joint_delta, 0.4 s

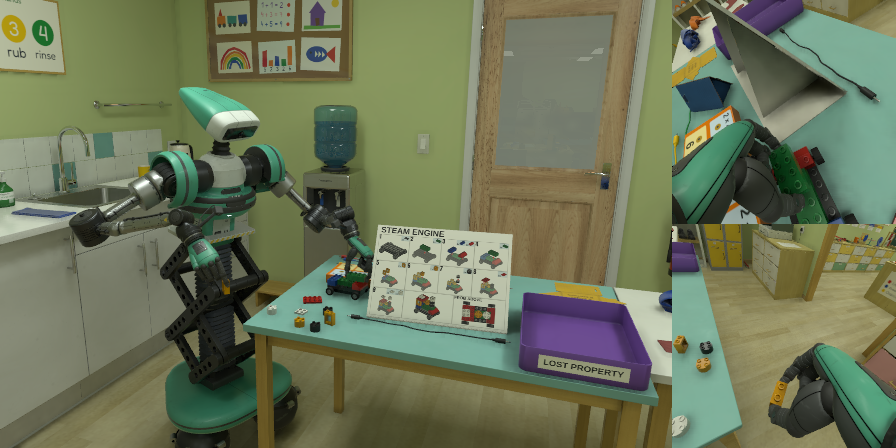R joints -14 64 18 132 47 -62 67, 460 -304 153, 18 38 -91, 91 -42 0, 15, tips 15 26 124, 16 67 125, 6 45 62, -10 43 56, -22 42 51. L joints 39 32 -31 100 27 -82 53, 568 175 68, -8 -22 -97, -95 -28 14, 38, tips 15 -11 124, 13 -83 124, 6 -45 63, -10 -43 56, -22 -41 51. Torso joints 219. Base. Camera 1620 -1143 655, -64 73 -23, 75 66 1

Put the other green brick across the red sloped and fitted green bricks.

R500500500500500500500485t502519495i503480494m500499501r500500500l500500500 L503500501502502494500486t501457488i508544487m500500500r499500500l500500500 B500500500
